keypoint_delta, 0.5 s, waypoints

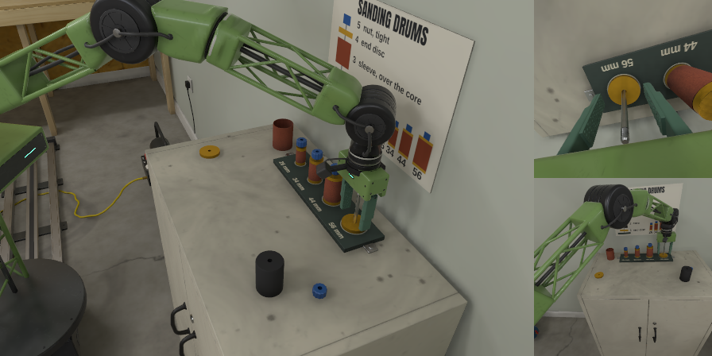R 193 617 710, 0 100 0, -39 0 92, 65. Base. Camera 656, 1 59 81, 100 -1 0

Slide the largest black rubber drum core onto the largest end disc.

R436445443500501500500501500 B500500500
